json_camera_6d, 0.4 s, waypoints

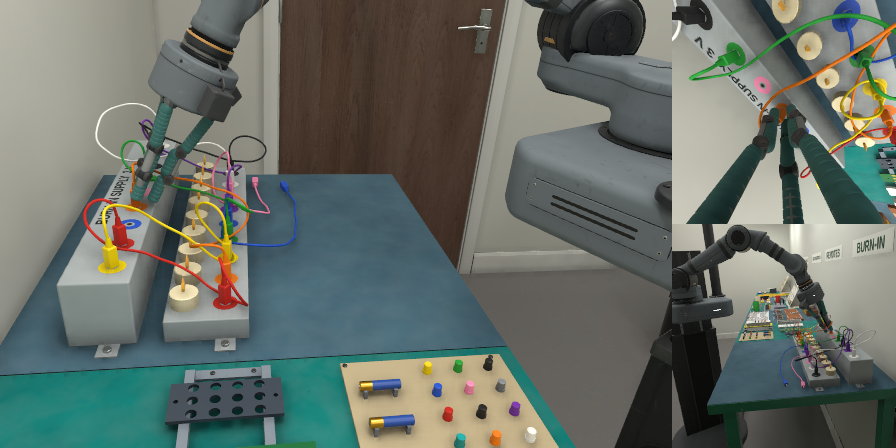R -264 -48 752, -48 82 30, 84 34 41, 14. Base. Camera 415, 6 -90 -44
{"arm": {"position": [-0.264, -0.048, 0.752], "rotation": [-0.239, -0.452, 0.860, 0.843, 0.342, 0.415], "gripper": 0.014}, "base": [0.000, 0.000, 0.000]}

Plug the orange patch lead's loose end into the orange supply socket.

{"arm": {"position": [-0.265, -0.040, 0.756], "rotation": [-0.239, -0.449, 0.861, 0.853, 0.327, 0.407], "gripper": 0.000}, "base": [0.000, 0.000, 0.000]}
